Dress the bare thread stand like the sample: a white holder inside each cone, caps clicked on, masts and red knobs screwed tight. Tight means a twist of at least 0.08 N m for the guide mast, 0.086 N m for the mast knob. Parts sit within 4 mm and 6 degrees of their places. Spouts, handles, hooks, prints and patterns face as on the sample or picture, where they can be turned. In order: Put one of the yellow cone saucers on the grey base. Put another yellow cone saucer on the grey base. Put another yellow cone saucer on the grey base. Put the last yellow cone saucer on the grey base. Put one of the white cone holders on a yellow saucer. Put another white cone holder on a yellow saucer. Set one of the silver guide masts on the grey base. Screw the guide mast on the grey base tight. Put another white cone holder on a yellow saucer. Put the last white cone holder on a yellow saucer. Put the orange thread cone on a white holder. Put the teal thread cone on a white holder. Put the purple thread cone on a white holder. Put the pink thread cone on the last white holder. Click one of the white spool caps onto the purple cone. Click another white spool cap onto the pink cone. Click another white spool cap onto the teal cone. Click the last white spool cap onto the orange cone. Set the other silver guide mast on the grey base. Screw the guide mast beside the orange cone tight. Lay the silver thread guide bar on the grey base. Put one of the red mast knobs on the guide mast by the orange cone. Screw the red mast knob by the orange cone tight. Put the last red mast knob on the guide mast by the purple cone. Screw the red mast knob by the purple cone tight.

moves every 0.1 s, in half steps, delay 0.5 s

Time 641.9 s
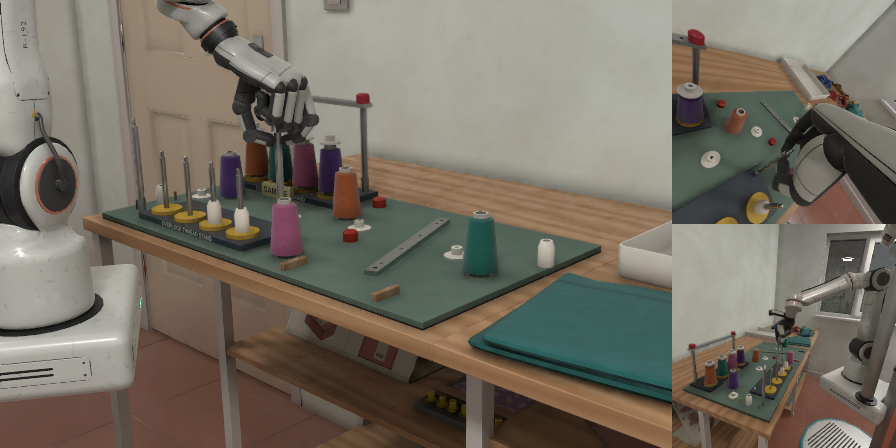C517 R472581623500600501595500470000t524551654i526581656m509563589r486560580l469559573e397481536

R500500502500608502500
R500500502500610502500
R502498502500608502500
R502500502502608504500
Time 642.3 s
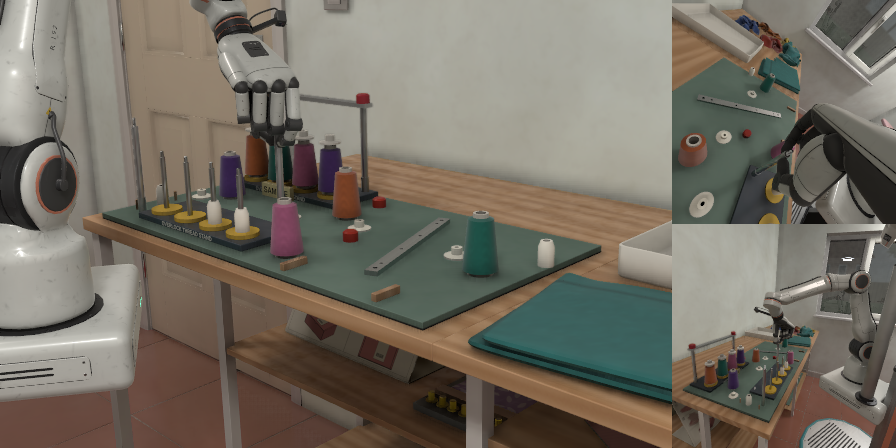C517 R471581624501600500536500407000t524551655i526580656m509563589r486560580l469559573e410488563

R502500500502606502500t502506497m500501500r499501499
R504498500502600502500
R502498498504590502500
R502496498504560500500
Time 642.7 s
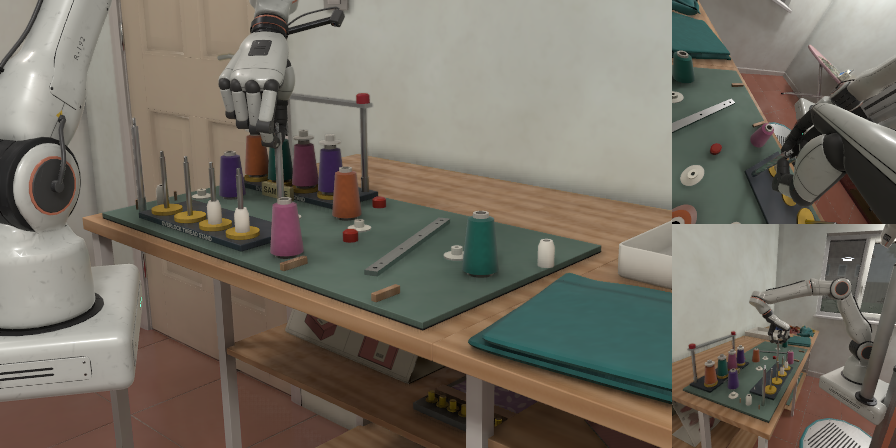C517 R470581625502600499466500406000t524551655i526580656m509563589r486560580l469559573e419494572

R500496496504526500500
hold
hold
R498498496t502505499
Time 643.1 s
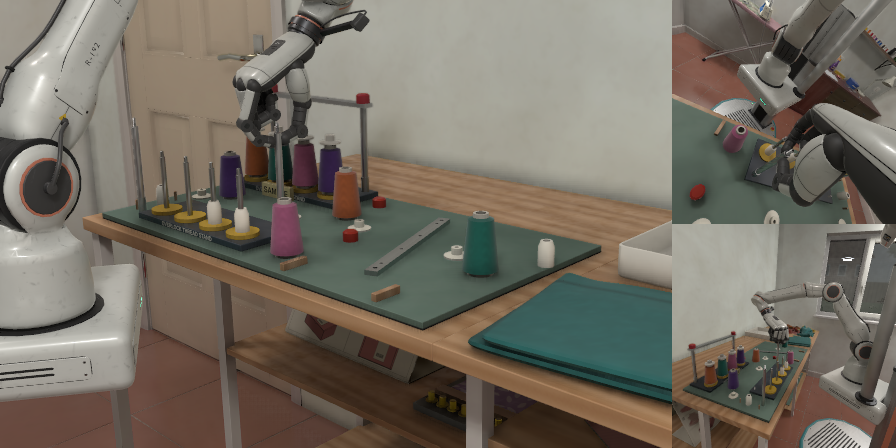C517 R471581626500600498411500455000t524551654i526580656m509564589r485560580l469559573e429498572

R498498496500498500500t501502499i500499499
R498498496500494500500t500499500i500501500
R498498496500486500500i500501500
R496498496502456500500t500498500i500502500
